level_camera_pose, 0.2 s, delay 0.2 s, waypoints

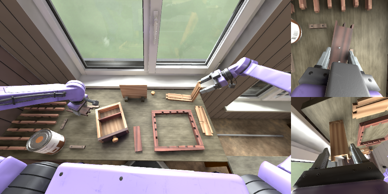R 353 449 424, -65 76 7, -11 0 -99, 68. L -397 522 305, -38 92 7, 25 2 97, 56. Base. Head 3 53. Camera 584, 0 79 61, 100 0 0
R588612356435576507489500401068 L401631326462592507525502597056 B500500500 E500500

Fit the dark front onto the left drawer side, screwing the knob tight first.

R588612356436576507489500401068 L412611334479598503551508586046 E502500
